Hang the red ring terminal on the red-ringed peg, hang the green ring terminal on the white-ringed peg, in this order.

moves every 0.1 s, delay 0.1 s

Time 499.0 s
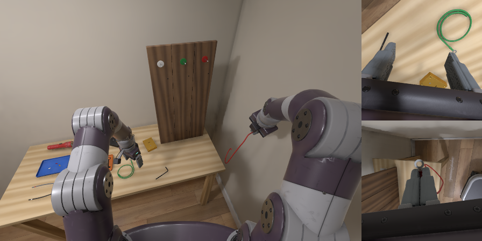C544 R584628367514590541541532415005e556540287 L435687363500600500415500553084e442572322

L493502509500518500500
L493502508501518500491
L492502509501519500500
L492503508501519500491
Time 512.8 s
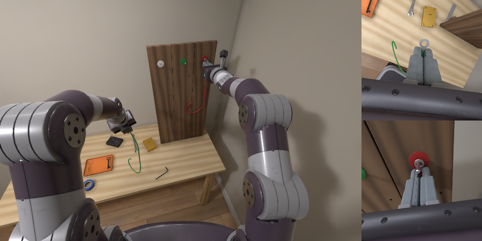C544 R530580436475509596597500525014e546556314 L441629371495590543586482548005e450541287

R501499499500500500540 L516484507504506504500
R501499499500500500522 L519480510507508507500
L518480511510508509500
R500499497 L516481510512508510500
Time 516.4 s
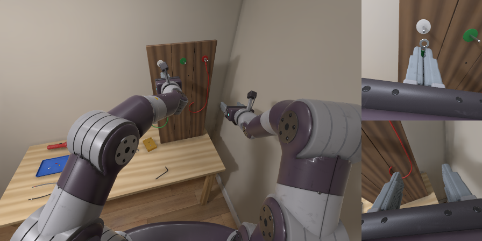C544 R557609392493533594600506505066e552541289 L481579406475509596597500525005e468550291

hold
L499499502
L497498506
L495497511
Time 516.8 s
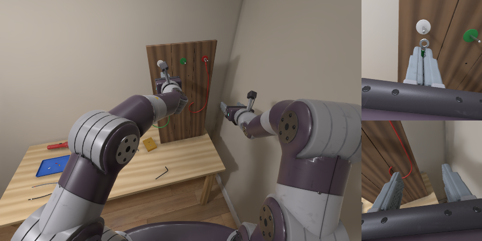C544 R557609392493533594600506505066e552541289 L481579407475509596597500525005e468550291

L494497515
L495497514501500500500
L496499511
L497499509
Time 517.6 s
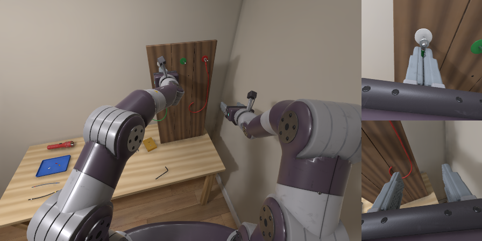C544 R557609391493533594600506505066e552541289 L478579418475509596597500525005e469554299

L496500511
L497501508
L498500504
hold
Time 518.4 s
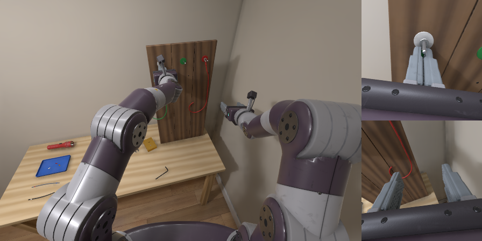C544 R557609391493533594600506505066e552541289 L477580423475509596597500525005e469557304

hold
L499499499500500500540
L499499499500500500540
L499499499500500500540
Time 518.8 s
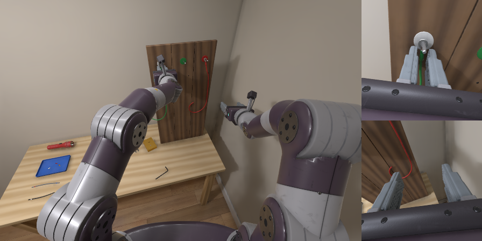C544 R557609391493533594600506505066e552541289 L477580423475509596597500525032e469557304

L499499498500500500520
hold
hold
hold
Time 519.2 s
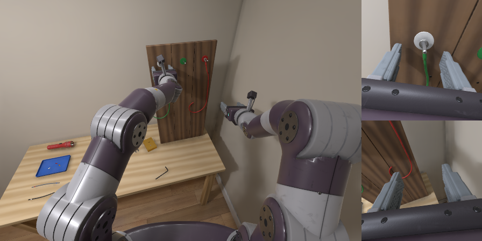C544 R557609391493533594600506505066e552541289 L477580423475509596597500525065e469557304

L501499493
L504498485500501500500
L508498470499503500500
R499498498 L511501457497505501500
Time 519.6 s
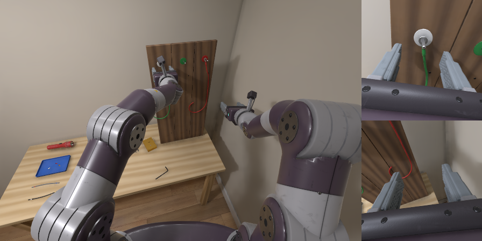C544 R557609391493533594600506505066e552541288 L479580416477509597597501523065e468553297

L511511454493506503500
L510522457490505504500
L508523468491504503500
L505518481494503502500
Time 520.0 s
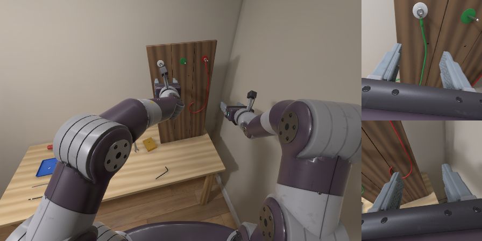C544 R557609392493533594600506505066e552541289 L483586400484518597599507515065e466549288

L502510491
L500503496
hold
hold
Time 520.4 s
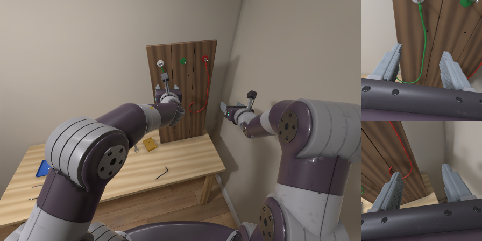C544 R557609392493533594600506505066e552541289 L485590397485521597599508513065e465548284

hold
hold
hold
hold
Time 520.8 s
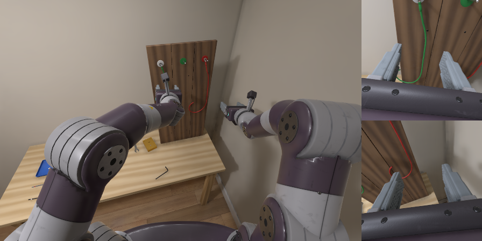C544 R557609392493533594600506505066e552541289 L484589397485521597599508513065e465548284

hold
hold
hold
hold
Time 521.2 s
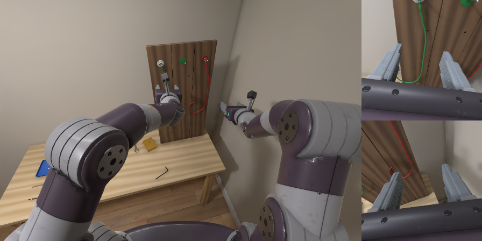C544 R557609392493533594600506505066e552541289 L484590397485521597599508513065e465548284

done
